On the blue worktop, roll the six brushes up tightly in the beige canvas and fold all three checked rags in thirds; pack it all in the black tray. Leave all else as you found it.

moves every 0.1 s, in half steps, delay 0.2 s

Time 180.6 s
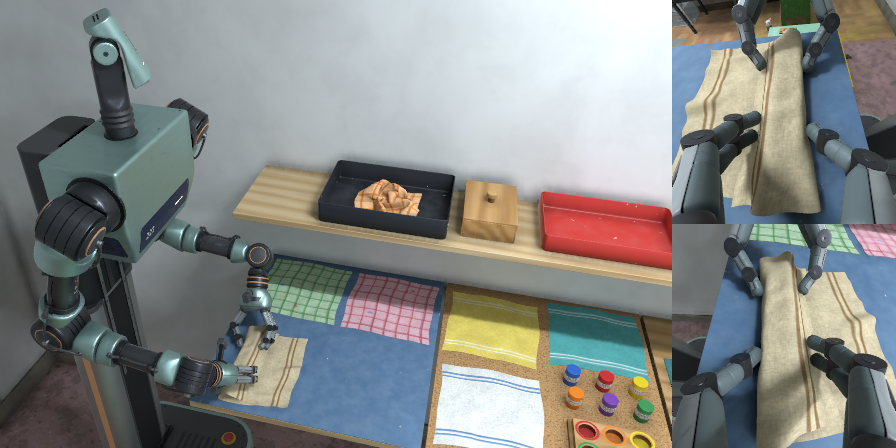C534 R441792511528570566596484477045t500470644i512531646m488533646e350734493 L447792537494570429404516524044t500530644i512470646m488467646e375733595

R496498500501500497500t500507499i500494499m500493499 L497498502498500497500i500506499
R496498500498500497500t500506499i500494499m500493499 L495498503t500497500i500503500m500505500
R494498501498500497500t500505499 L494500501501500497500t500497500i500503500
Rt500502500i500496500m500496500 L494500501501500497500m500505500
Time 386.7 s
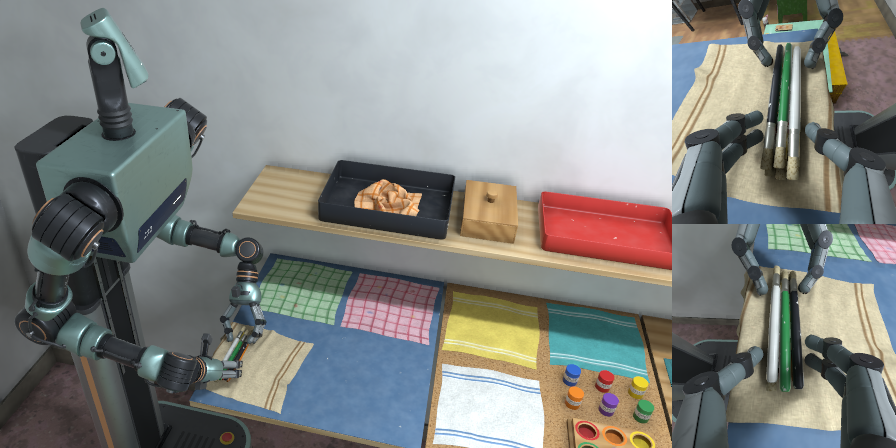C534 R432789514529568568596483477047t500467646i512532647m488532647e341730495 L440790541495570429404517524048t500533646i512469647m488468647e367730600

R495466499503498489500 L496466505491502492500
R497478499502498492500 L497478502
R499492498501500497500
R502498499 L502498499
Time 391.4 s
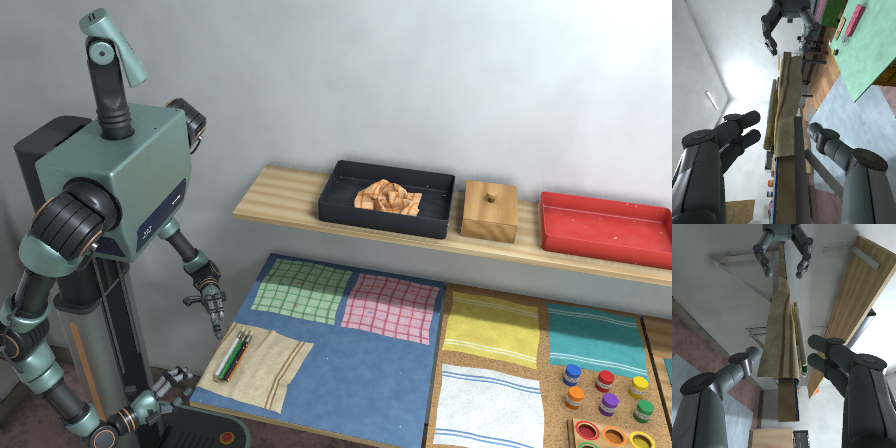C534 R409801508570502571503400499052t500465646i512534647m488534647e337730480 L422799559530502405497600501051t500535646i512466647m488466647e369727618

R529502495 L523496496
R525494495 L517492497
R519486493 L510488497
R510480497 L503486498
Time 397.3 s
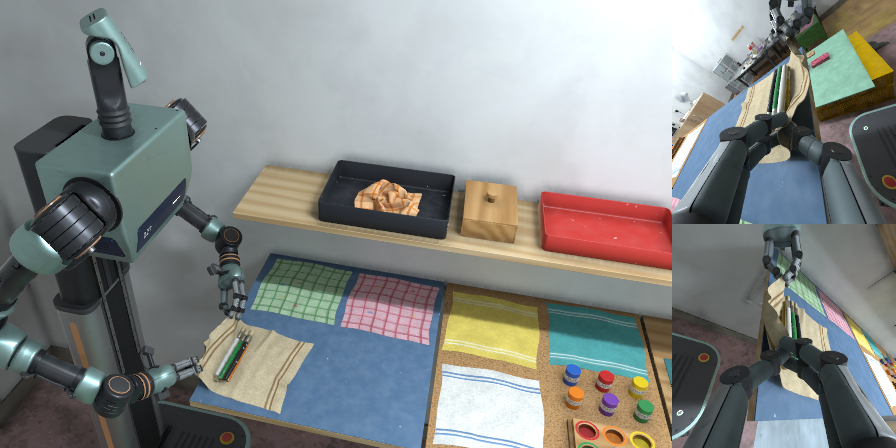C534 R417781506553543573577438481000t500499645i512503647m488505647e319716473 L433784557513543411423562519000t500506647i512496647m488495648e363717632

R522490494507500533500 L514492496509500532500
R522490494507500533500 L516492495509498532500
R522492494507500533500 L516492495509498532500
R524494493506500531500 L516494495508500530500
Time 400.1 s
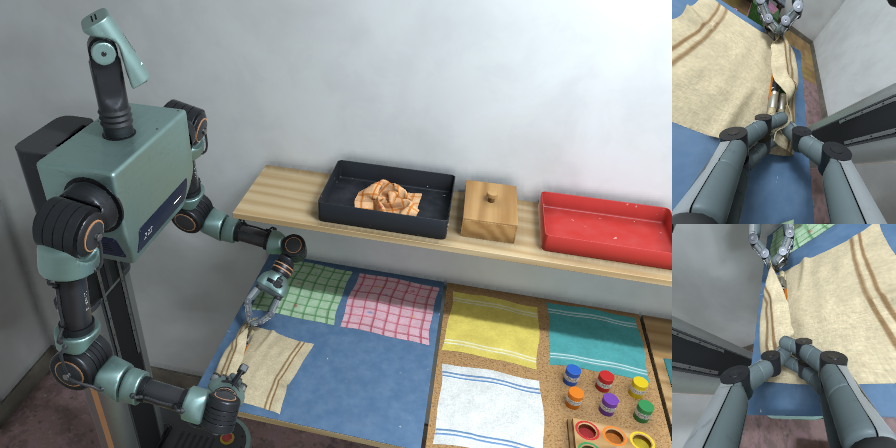C534 R437788501491554583586547479000t500499645i512503647m488505647e368739472 L446787553453554431414453521000t500506646i512496647m488495648e399737613

R503496498498500492500t500494500m500501499 L506500499498498492500t500502499i500498499m500499499
R503498498497500490500t500485501i500513500m500510500 L506502499498498489500t500511499i500489499m500490499
R505500497498500489500t500490501i500507500m500504500 L506502499497500488500t500505500i500494500m500495500
R506498499497500488500t500486500i500513500m500511500 L506500499497500488500t500510500i500490500m500490500
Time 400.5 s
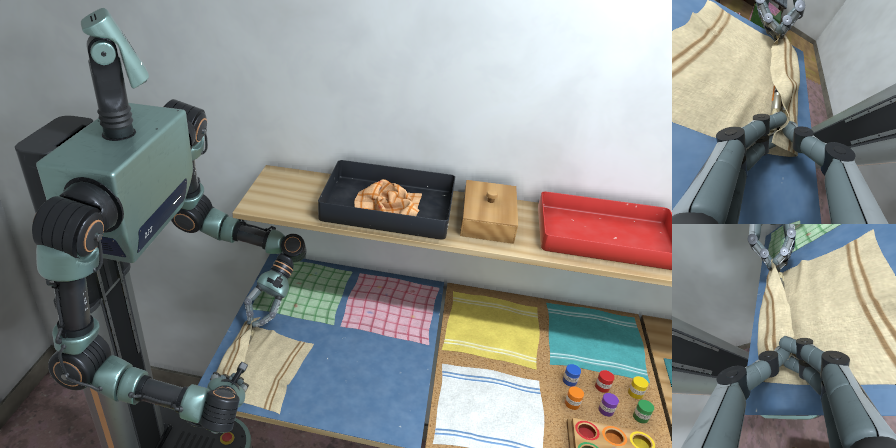C534 R439788501494556582589541479000t500495645i512505646m488507646e367739472 L448787553457556429412459522000t500508645i512494646m488494646e398737614

R508498498496500486500t500496500i500504500m500504500 L510500497496500486500t500504500i500496500m500496500
R510500497495500484500t500494500i500507500m500508500 L512500497495500484500t500507500i500493500m500493500
R511500496495500484500 L514500496495500484500t500504500
R512498497495502484500t500495500i500506500m500506500 L516500495496500486500t500505500i500494500m500494500
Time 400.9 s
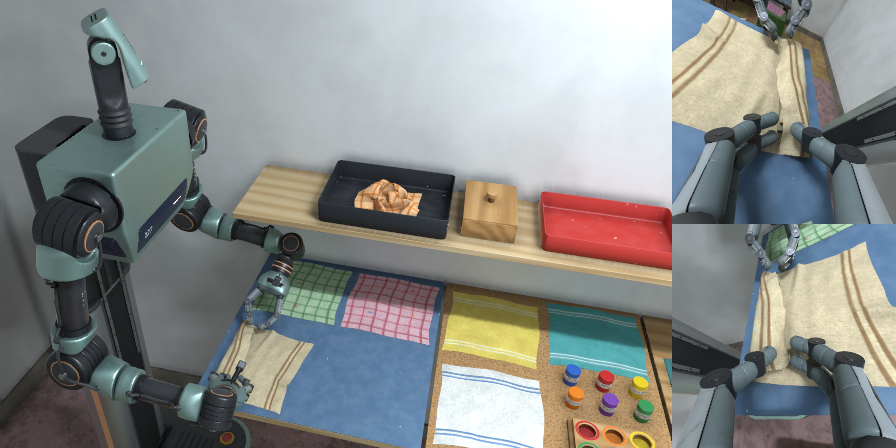C534 R441788500499558581592532478016t500482645i512516646m488515646e365739472 L450788552462558428408468523015t500517645i512485646m488485646e397737614

R511498498496500486500 L516500495496500486500t500504500m500495500
R511498498497500488500t500495500i500505500m500505500 L514500496496500486500t500505500i500495500m500495500
R511496498496500489500t500496500i500504500m500504500 L514500496497500488500t500504500i500496500m500496500
R509496499494500490500t500495500i500505500m500505500 L513500495499500491500t500505500i500495500m500495500
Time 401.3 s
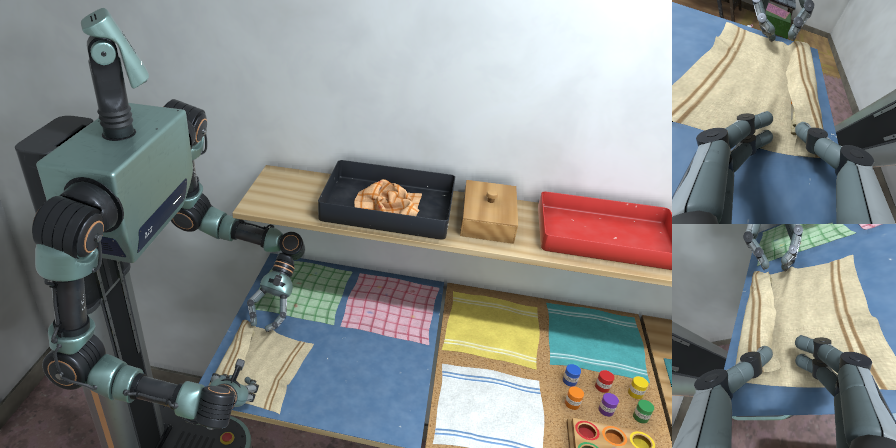C534 R444788499506561579595521477027t500478645i512521646m488521646e364738472 L454788552469560426405479523027t500523645i512479646m488479646e397737615

R507496500495500491500t500496500m500504500 L515500494499500491500t500504500i500495500m500496500
R507496500496500493500t500495500i500505500m500505500 L512500493499500491500t500505500i500495500m500495500
R507496500496500493500 L510498494499500491500
L505498497501500495500
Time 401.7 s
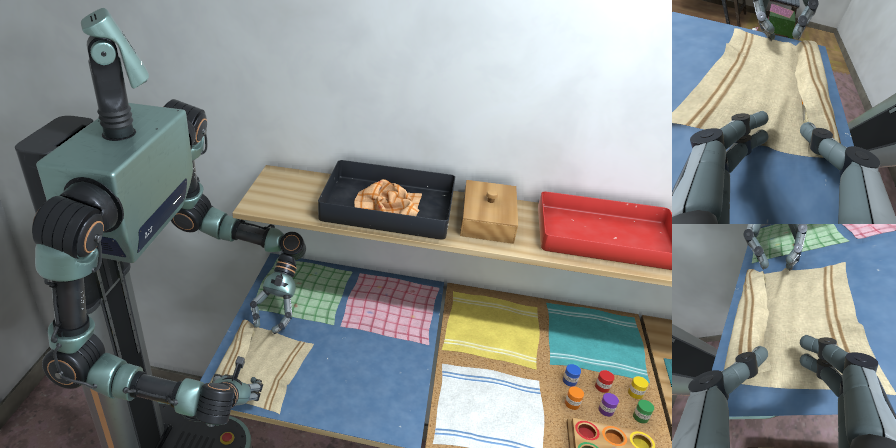C534 R446787499510563577596513476037t500472645i512526646m488526647e364739473 L457789550473561426404487524037t500528645i512473646m488474646e398737613

R498498501499500498500
hold
L497498499
hold
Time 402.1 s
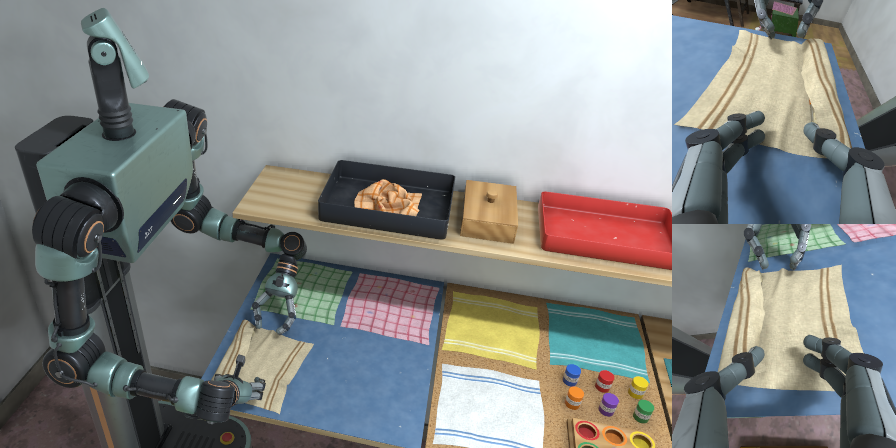C534 R447787499512564576597510476043t500469645i512529646m488529647e364739473 L459789550475563426403490524043t500531645i512471646m488471647e398737613

hold
hold
R496498500 L497498499
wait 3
R503498501496500498500t500498500i500502500m500503500 L502494496500500496500t500502500i500497500m500497500
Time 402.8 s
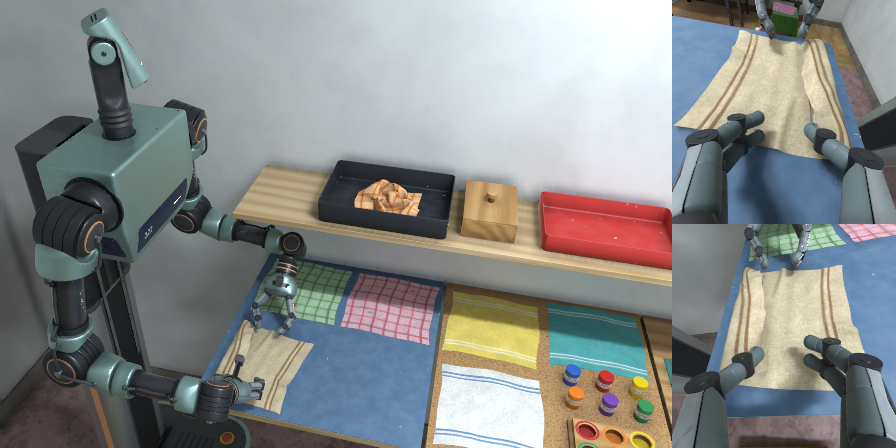C534 R447787499512564576597510476043t500469645i512529646m488529647e363738473 L459789549475563426403489524043t500531645i512471646m488471647e398737613

R505496501495500496500t500496500i500504500m500505500 L507490492500500493500t500504500i500495500m500495500
R505494501494500494500t500495500i500505500 L507486489502500492500t500504500
R505494501494500494500 L508484486505500493500t500504500i500496500m500496500
R505496501493498495500t500496500i500505500m500504500 L506486487503500494500t500504500i500496500m500496500
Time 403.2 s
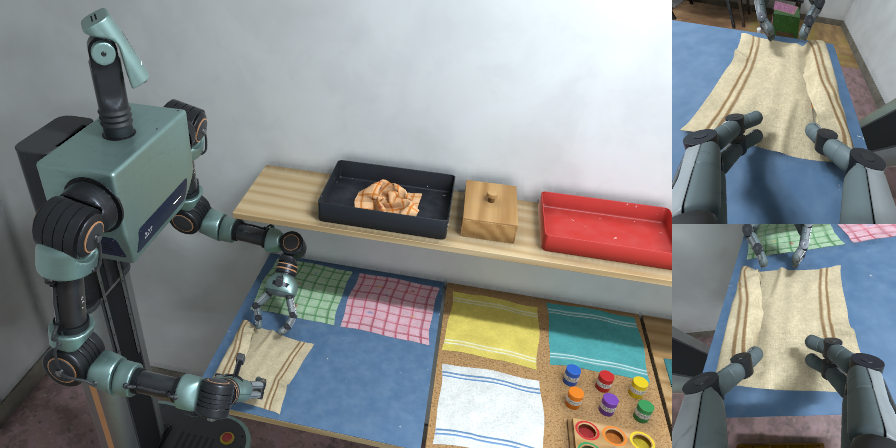C534 R448787499514566574597507476049t500466645i512532646m488533647e363739474 L460787548478564427403493524049t500534645i512467646m488467646e397738611

R506498503494498497500t500496500m500504500 L506490487503500494500t500504500i500496500m500496500
R506496503495500496500t500495500i500505500m500505500 L505492488503500494500t500505500i500495500m500495500
R505496504495500496500m500504500 L502494487
R505498504494500497500t500495500i500505500m500505500 L500498488502500496500t500505500i500495500m500495500
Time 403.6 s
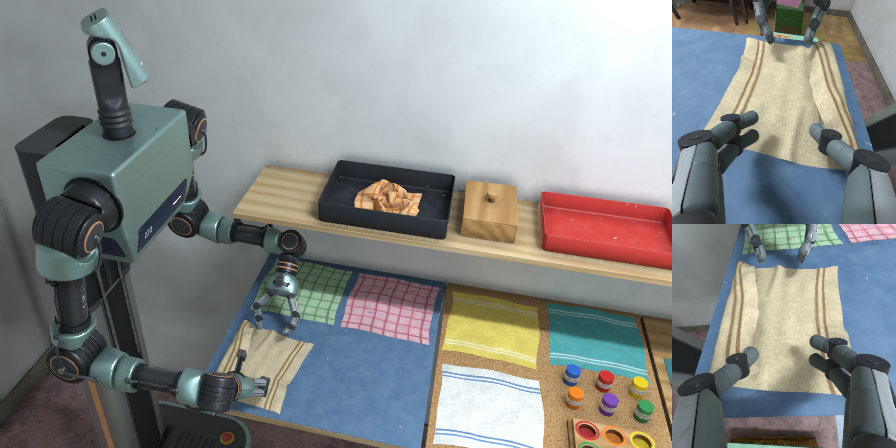C534 R450786500515568571597503476058t500462645i512537646m488537647e364739476 L462785545481567428403497524058t500538645i512463646m488463646e397738608

R506498506495500499500 L502498487503500494500
R506498506496500498500t500495500i500506500m500506500 L502498487t500505500i500494500m500494500
R506500506495500496500i500504500m500504500 L502498487502500496500i500496500m500496500
R505500504494500497500t500495500i500506500m500506500 L503498489502500496500t500506500i500494500m500494500
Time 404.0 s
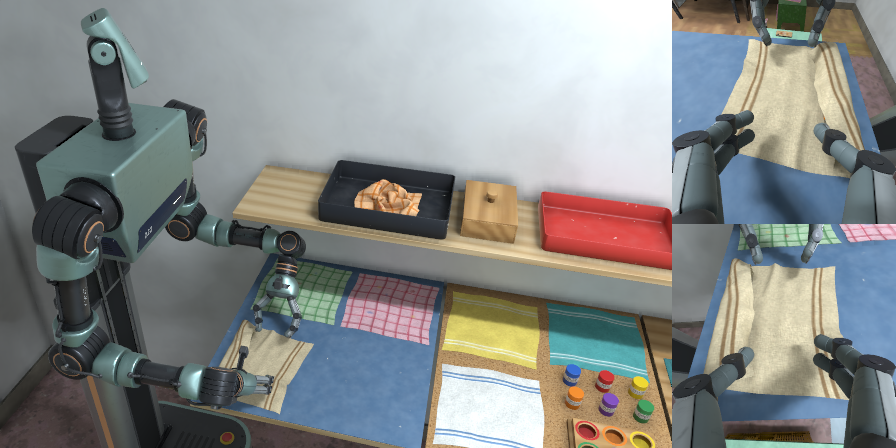C534 R451786501517571569597500476068t500457645i512542646m488542647e365739479 L462785542483569430403500523068t500543645i512458646m488458647e396739604

R506498506495500499500i500503500m500503500 L502498487502500496500t500504500i500497500m500497500
R506500506t500494500i500506500m500506500 L500498488502500496500t500506500i500494500m500494500
R505500504496500498500t500496500i500503500m500503500 L501500490502500496500t500503500i500496500m500496500
R505500504496500498500t500494500i500506500m500506500 L501500490502500496500t500505500i500494500m500494500
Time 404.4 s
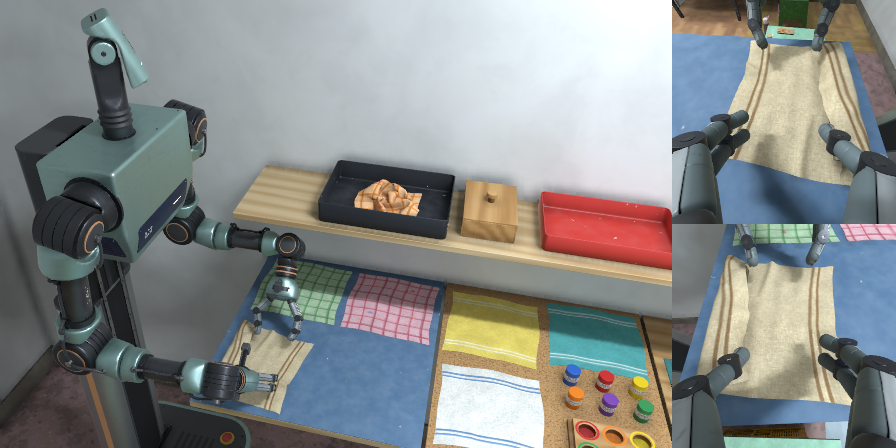C534 R453786502518573566597498476078t500452645i512547646m488547647e366739482 L463785540485571431403502524079t500549645i512453646m488453647e395739600

R505500504497500499500t500497500i500503500m500503500 L502500492t500503500i500497500m500497500
R504502502497500499500t500495500i500506500m500506500 L502500492501500497500t500506500i500494500m500494500
R505502501497500499500t500498500i500502500m500502500 L502500492t500503500i500498500m500498500
R505500501497500499500t500494500i500506500m500506500 L502500492503500498500t500506500i500494500m500494500
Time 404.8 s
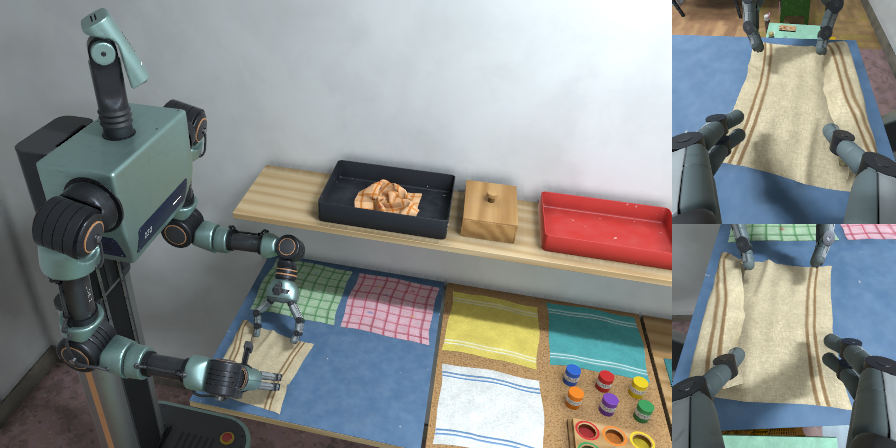C534 R454787502518574564597496477089t500446646i512552647m488552647e367739484 L464785538486572432403504524089t500553645i512448647m488448647e395739597

R504500502497500499500t500498500i500502500m500502500 L503502494t500502500i500498500m500498500
R504500502t500493500i500507500m500507500 L502504492502500499500t500506500i500494500m500494500
R504502502497502499500t500498500i500503500m500503500 L501504495502500499500t500502500i500498500m500498500
R504502502t500493500i500507500m500507500 L501504495503500498500t500507500i500493500m500493500
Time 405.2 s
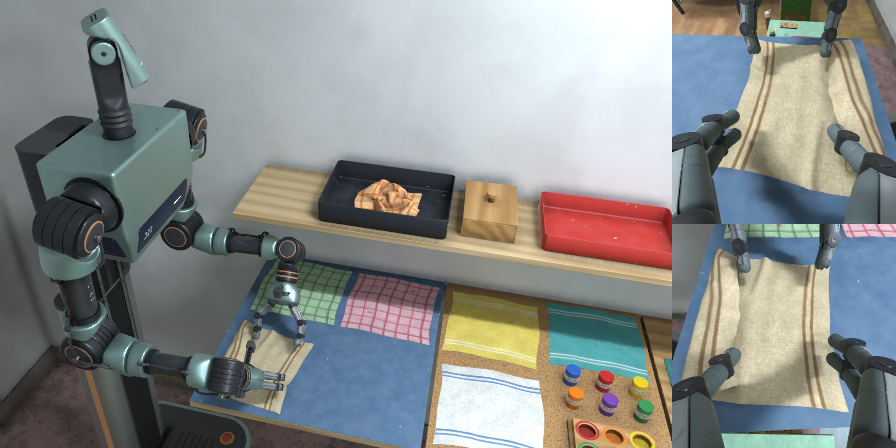C534 R456787503518575563597496477098t500442646i512557647m488557647e368739486 L465786536487573433403504524098t500558646i512443647m488443647e396739594

R504502502t500498500i500502500m500502500 L503504494t500502500i500497500m500497500
R505502501499500498500t500493500i500507500m500507500 L503506494501500497500t500507500i500493500m500493500
R504502500t500498500i500503500m500503500 L503506494501500497500t500502500i500498500m500498500
R504502500t500494500i500507500m500507500 L501506495502500499500t500507500i500494500m500494500
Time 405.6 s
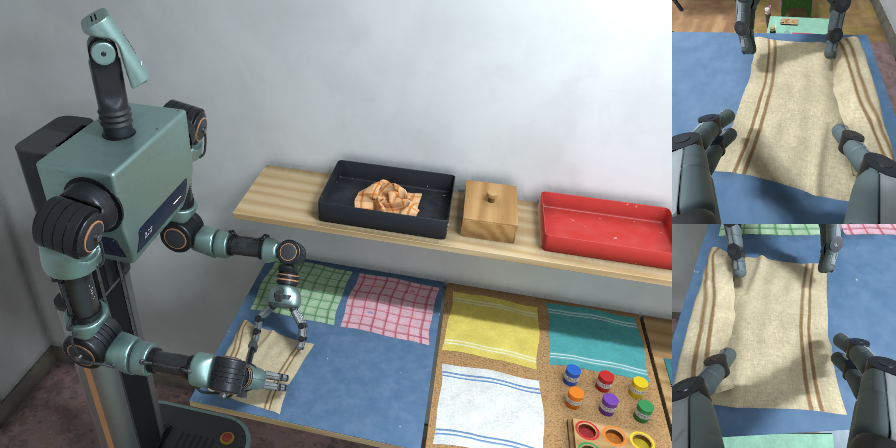C534 R457788503519576562597495476109t500436646i512562647m488562647e369739487 L466788535488574434403505524109t500564646i512437647m488437647e396739592

R503502501498500501500i500504500 L502504496t500504500
Rt500496500 L499502498502500499500i500496500
R500500500 L498500501t500501500
hold
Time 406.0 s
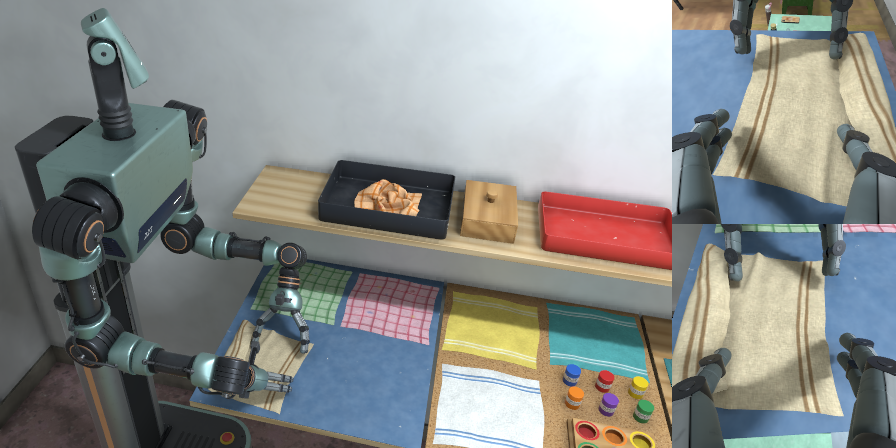C534 R458789503519577561597495476122t500430646i512569647m488569647e370739487 L467789534488575435403505524121t500570646i512431647m488432647e397739590

hold
R489492504503500510500t500498500i500502500m500502500 L496492500504500511500t500502500i500498500m500497500
R482486508508500518500t500496500i500504500m500503500 L494488501505500520500t500504500i500496500m500496500
R483488507508500518500t500497500 L494488501505500520500i500497500
R487494505505500516500t500498500i500502500m500502500 L494492501505500516500i500498500m500498500
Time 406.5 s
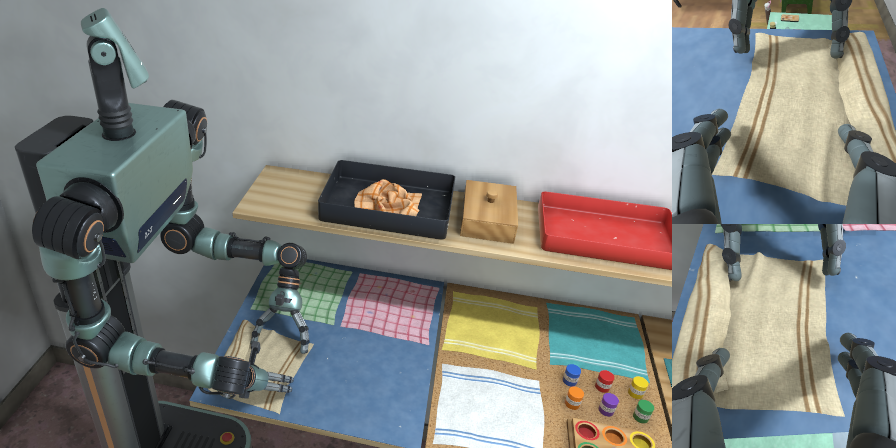C534 R457788503516576563597500476125t500428646i512570647m488571647e371739487 L466788534484576437403500524125t500571645i512430647m488430647e399739590

R489500504503500512500t500499500i500501500 L493498500503500512500t500501500
R492504502503500510500t500499500m500501500 L494506501502500511500t500501500i500499500m500499500
R494508501502500508500 L495508503502500508500
R497506502501498506500 L497506502501500506500
